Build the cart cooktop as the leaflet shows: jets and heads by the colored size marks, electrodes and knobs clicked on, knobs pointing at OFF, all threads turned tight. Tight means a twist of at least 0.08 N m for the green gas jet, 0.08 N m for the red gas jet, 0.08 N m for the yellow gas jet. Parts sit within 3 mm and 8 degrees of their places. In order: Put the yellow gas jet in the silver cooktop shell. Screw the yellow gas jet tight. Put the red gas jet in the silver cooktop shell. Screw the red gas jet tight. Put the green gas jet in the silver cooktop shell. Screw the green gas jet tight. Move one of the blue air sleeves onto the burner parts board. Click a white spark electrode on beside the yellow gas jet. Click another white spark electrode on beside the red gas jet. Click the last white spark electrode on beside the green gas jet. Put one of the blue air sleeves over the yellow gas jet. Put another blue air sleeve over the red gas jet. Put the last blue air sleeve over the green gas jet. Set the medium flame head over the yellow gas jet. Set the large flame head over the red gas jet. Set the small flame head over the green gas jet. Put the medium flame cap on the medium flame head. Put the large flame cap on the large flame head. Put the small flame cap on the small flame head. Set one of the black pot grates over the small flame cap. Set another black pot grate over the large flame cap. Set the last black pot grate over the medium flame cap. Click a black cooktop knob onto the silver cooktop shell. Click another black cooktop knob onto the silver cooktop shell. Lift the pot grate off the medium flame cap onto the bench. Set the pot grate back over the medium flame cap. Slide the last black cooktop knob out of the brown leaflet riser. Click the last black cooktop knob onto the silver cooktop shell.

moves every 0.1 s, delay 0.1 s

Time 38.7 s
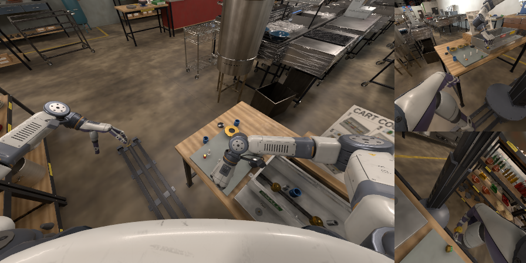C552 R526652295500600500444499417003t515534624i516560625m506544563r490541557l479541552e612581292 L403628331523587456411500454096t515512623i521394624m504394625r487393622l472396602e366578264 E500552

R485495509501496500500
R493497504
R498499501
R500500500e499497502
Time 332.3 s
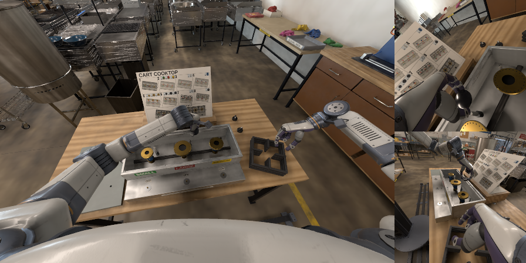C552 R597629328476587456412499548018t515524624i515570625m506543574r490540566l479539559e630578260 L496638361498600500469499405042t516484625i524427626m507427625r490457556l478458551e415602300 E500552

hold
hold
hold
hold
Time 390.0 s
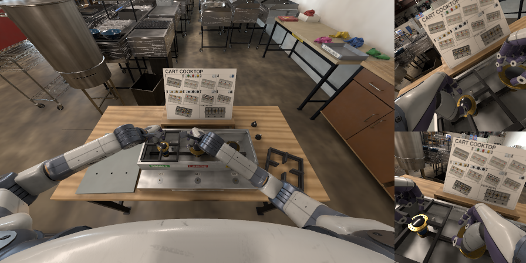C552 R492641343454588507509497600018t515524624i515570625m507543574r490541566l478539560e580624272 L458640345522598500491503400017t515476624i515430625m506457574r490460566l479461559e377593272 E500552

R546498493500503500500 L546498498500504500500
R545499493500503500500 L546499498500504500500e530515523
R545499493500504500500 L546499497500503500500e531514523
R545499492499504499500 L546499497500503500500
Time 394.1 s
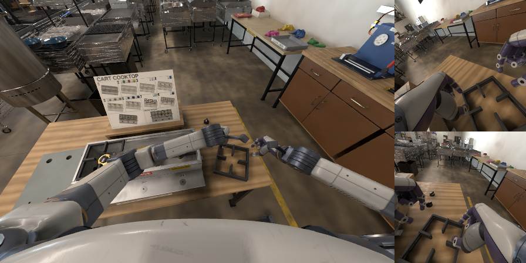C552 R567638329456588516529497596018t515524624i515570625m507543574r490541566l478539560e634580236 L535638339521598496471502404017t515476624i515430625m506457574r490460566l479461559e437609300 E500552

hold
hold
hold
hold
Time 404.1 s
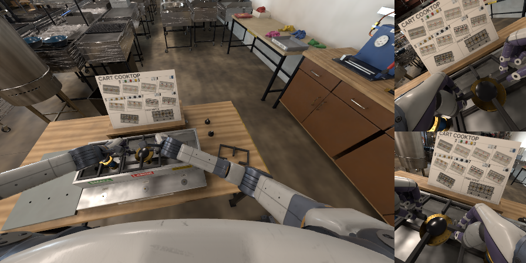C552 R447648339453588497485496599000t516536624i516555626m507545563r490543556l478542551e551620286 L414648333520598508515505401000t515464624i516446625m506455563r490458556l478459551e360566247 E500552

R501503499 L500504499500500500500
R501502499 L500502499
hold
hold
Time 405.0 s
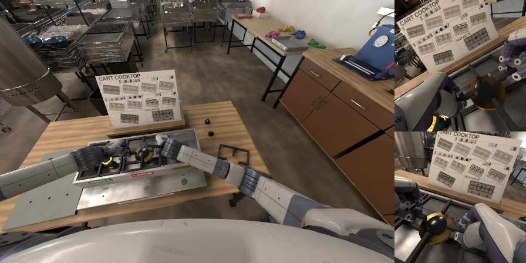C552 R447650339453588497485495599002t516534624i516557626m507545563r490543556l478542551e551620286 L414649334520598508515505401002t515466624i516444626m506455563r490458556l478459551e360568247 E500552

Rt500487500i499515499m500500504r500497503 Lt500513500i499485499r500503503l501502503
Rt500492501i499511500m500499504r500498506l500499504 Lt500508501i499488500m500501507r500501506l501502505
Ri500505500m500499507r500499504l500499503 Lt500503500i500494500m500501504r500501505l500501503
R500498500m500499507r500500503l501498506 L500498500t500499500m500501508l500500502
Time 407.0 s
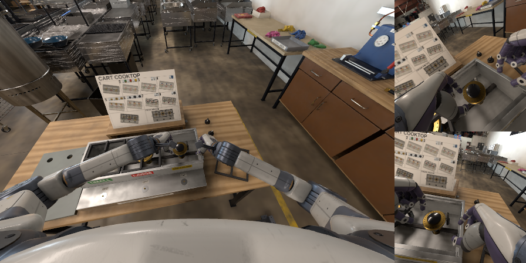C552 R505642334453588506506496600018t516524625i515569625m506543574r490540566l479539560e597617270 L471641336521598503494505400018t515476624i515430625m506457574r490460566l478461559e382601272 E500552

R547500497500505500500e537479479 L548500503500505500500e536517525
R547500497500505499500 L548500503500505500500e537514524
R548500498500505500500 L548500503500504500500e539513523
R547501497500504500500 L548500503500504500500e540512521
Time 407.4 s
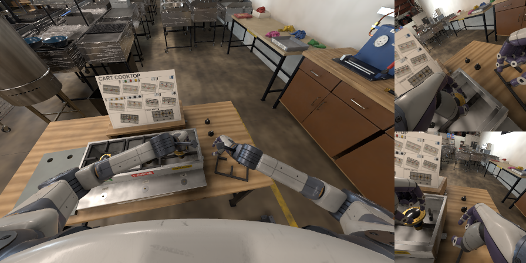C552 R524642333454588510513495599018t516524625i515569625m506543574r490540566l479539560e613609261 L491642337521598502487504401018t515476624i515430625m506457574r490460566l478461559e398608281 E500552

R547500497500504500500 L548499503500505500500e540509520
R547500497500505500500 L548499503500505500500e540507518
R547500497500505500500 L548499503500505499500e541505516
R547500497500505500500 L548500502500505499500e541503515
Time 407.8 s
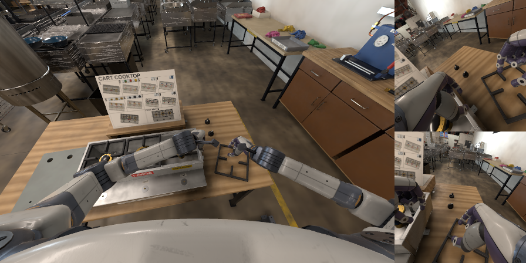C552 R541642332454588513518495598018t516524625i515569625m506543574r490540566l479539560e626596251 L508641338521598500482504402018t515476624i515430625m506457574r490460566l478461559e415612290 E500552

R548502497500505500500 L549502503501505500500e541501513
R545506497500505500500 L547505503501505500500e540501510
R539517497500504500500 L540516502500504500500e534503504
R530530498500503500500 L530529502500502500500e525506497
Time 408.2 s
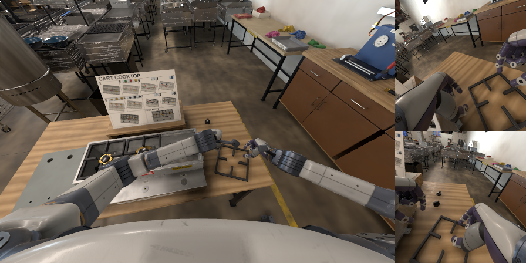C552 R563643330456588516526495596018t516524625i515569625m506543574r490540566l479539560e635581243 L530643339521598499474504404018t515476624i515430625m506457574r490460566l479461559e432613295 E500552

R517539499 L517540501e514509491
R507542500 L506543500
R500538500 L500538500500500499500
R499529499 L499528500
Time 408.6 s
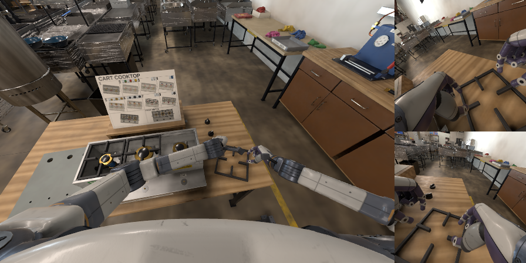C552 R569657330456588517528495596018t516524625i515569625m506543574r490540566l479539560e634584240 L537657339521598498473504404017t515476624i515430625m506457574r490460566l479461559e439616292 E500552

R500515499 L499515499
R500505500 L499506499
L500501500
hold
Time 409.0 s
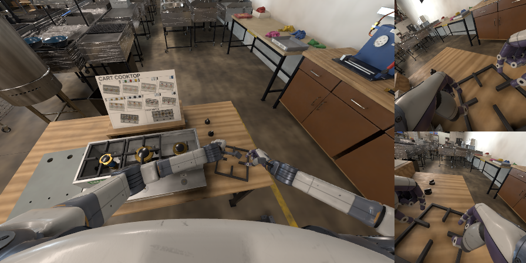C552 R569665329456588517528495596018t516524625i515569625m506543574r490540566l479539560e631590239 L537664339522598498472504404017t515476624i515430625m506457574r490460566l479461559e439618290 E500552

hold
hold
R500507501497500499500 L500508500498500500500
R500515502495500499500 L500516501497500500500
R500521502 L500522501497500500500
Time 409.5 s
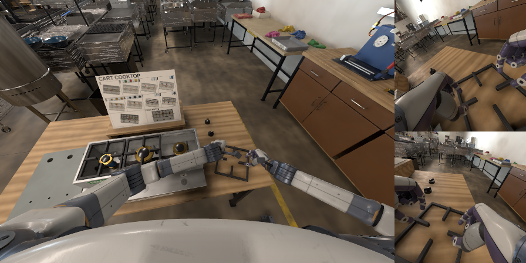C552 R569667330456589515528498596018t516524625i515569625m506543574r490540566l479539560e631590240 L537667339522598497472503404017t515476624i515430625m506457574r490460566l479461559e440619290 E500552

R500521501498500500500t500506500i500495500 L500521501498500500500t500495500i500504500
R500520500 L500520500e503501499
R500516500t500506500i500495500 L500516500i500504500
R500510499t499506500i500495500 L499510501t500496500i500504500
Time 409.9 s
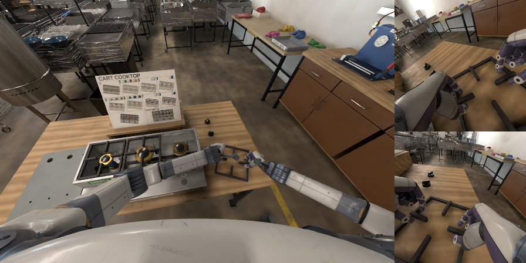C552 R569675330456589512528500596011t516529625i515566625m506543574r490540566l479539560e628595241 L537675339521597494472500404012t515472624i515434625m506457574r490460566l479461559e442620288 E500552

Rt499505500i500495500 L500504500t500496500i500504500
Rt499505500i500495500 Li500505500
Rt500506500i500494500 Lt500496500i500505500
Rt500506500i500495500 Lt499496500i500505500
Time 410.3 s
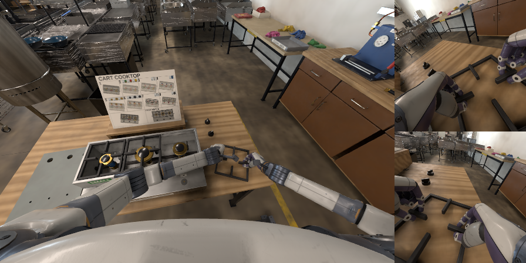C552 R569677330456589512528500596003t515534625i516561626m506543574r490540566l479539560e627596241 L537677339522597494472500404006t515468624i516438625m506457574r490460566l479461559e442620288 E500552

Ri501494500 Lt500496500i501505500
Rt501507498i501493498 Lt500496500i501505500
Rt502517493i503483493m500500497r500500498l500500498 Lt500501500i501505500
Rt503527487i505474487r500500497l501500497 Lt501494498i501506498
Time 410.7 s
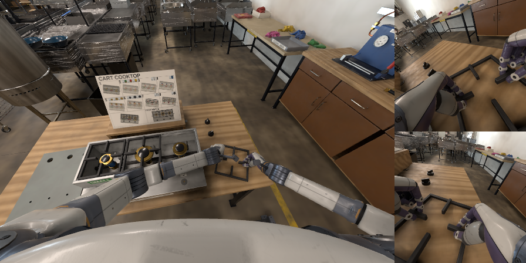C552 R569677330456589513528500596000t515537625i516557626m506543574r490540566l479539560e627596241 L537677339522597494472500404000t515465625i516443626m506456574r490460566l479461559e442620288 E500552

Rt503529486i505473486m501500497 Lt502483494i503516493m500500497r500499498l500500498
Rt503530486i505473486m501500497r500500497l501501497 Lt503473488i504524487r500500497l501500497
Rm500500497r500500497 Lt503472488i504525487m500500497
Rt503529487m500500497l500500498 Li504526487m500500497r500500497l501499497
Rm500500497r500500497l500500498 Lm500500497r500500497
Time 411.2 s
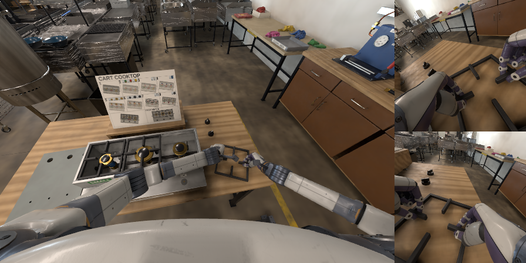C552 R569677330457589512528500596000t515538624i517556625m507544570r490540561l479540556e627596241 L537677339521598494473500404000t516463624i517445625m506456571r490460563l479461557e442620288 E500552

Lt503473488m500500497l501499498
Rm500500497r500501497l500501498 L500499501m500500497r500499497l500500498
hold
Rm500500497l500501498 Li505525487m500500497r500499497l500500498
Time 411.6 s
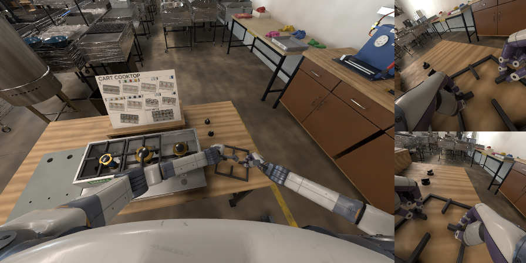C552 R569677330457589512528500596000t515538624i517556625m507544567r490540559l479540553e627596241 L537677339521597494472500404000t515464624i516445625m506456568r490460560l479460554e442620288 E500552

Rr499501499
Lm500500497r500499498l500499498
R499493500t504529487m500501498l500501499 L500493500
R499483500r500501499 L500484500
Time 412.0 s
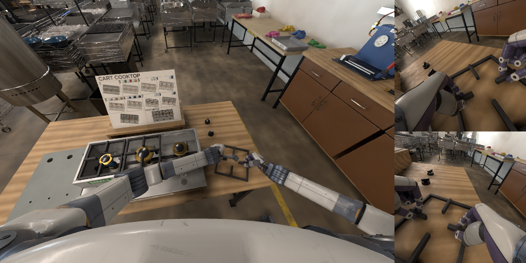C552 R569677330457589512528500596000t515538624i517556625m507544564r490541557l478541552e627596241 L537677339521598494473500404000t515464624i516445625m507456564r490459557l478459552e442620288 E500552

R500470502500498500500 L500471499500499500500m500499499r500499499l500499499
R500460502500496500500 L500460497500497500500
R501452503500494500500 L499452495500495500500e498493508
R501451504500493500500 L499450495500493500500e500493509
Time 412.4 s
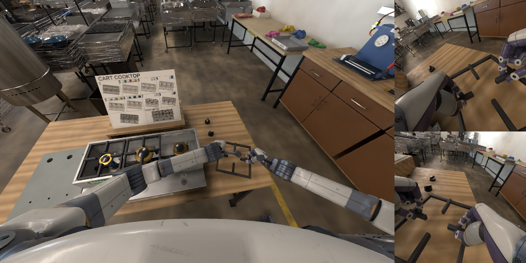C552 R569667330456589511526500597000t515538624i517556625m507545562r490542556l478542551e631589242 L536667339521598495475500403000t515464624i516445625m507455563r490458556l478458551e441619289 E500552

R497452506500492500500 L495451495500492500500e500493509
R489456506500491500500 L488455496500492500500e496495507
R477462507500491501500 L477462497500493500500e487496504
R465475507500493501500 L465474499500493500500e476497500
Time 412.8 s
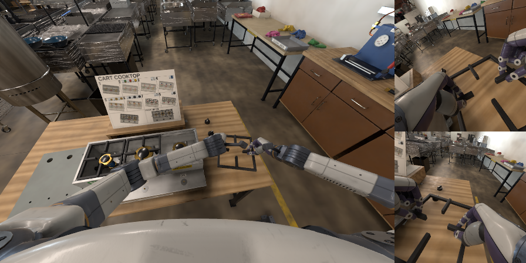C552 R566646333456589506514500599000t515538624i517556625m507545562r490542556l478542551e636576246 L533646337522597498486501401000t515464624i516445625m507455563r490458556l478458551e440616292 E500552

R457485508500494500500 L457485500499494500500e467498496
R454493508500494500500 L454493501499495500500e463499492
R453496508500494500500 L453496501500495500500e461499490
R453497507500495500500e477529527 L454497500500495500500e461497488
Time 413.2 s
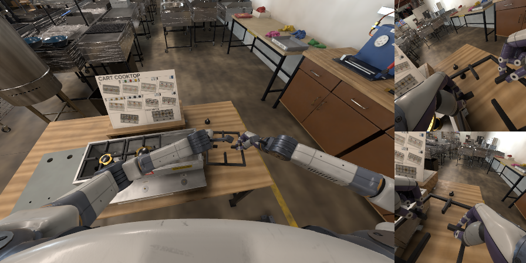C552 R549641336455589501505501600000t515538624i517556625m507545562r490542556l478542551e632584254 L516641338522598499495500400000t515464624i516445625m507455563r490458556l478458551e428615291 E500552

R453496507501495500500e475527528 L453497500500495500500e461496487
R452497507501495501500e472525528 L453497501500495500500e462494486
R453498507500495500500e470524528 L453497501500495500500e462492485
R453497507500495500500e468521528 L453497501500495500500e463490484
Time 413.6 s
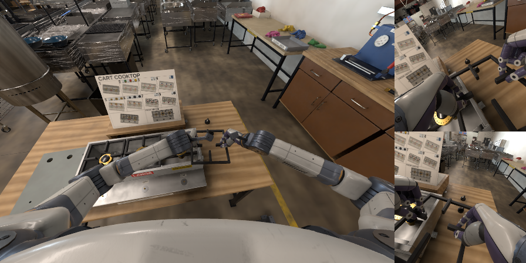C552 R530640340455589499498500600000t515538624i517556625m507545562r490542556l478542551e622596265 L497640339522598501502500400000t515464624i516445625m507455563r490458556l478458551e412614286 E500552

R453497507500495500500e467518528 L454497501500495500500e464489483
R453497507500495501500e465516527 L454497501500495500500t505472488e464487481
R454496507500495500500e465514526 L455497501500495500500e465485481
R454496507501495500500e464511525 L455497501500495500500e467483481
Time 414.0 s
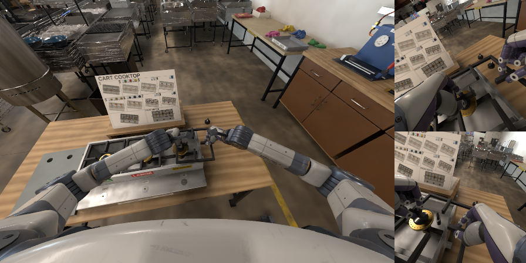C552 R511640343455589495490501600000t515538624i517556625m507545562r490542556l478542551e608604277 L478639340522598503510501400000t515463624i516445625m507455563r490458556l478458551e397610279 E500552

R458497506501495500500e467508522 L459497501500496500500
R466498504500496500500e473505516 L468497501500497500500
R479498503e482503510 L480497500500498500500
R491497501e492501505 L491497500
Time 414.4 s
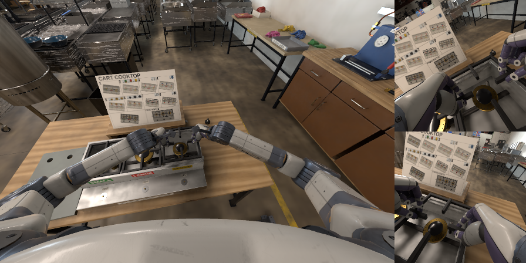C552 R495640346456590492484501599000t515538624i517556625m507545562r490542556l478542551e595607286 L462639341522598504515500401000t515463624i516445625m507455563r490458556l478458551e385603272 E500552

Re499500501 L499498499
R501498499
hold
R500502499 L501502499
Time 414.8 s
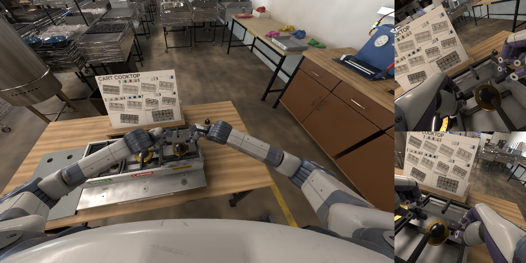C552 R494639346456589492484501599000t515538624i517556625m507545562r490542556l478542551e593608287 L461639341522598504516500401000t515463624i516445625m507455563r490458556l478458551e383602271 E500552

R500507498501500500500 L501508498
R501512497 L501512497501500499500
R501512497 L501513498
R500509498 L501509499
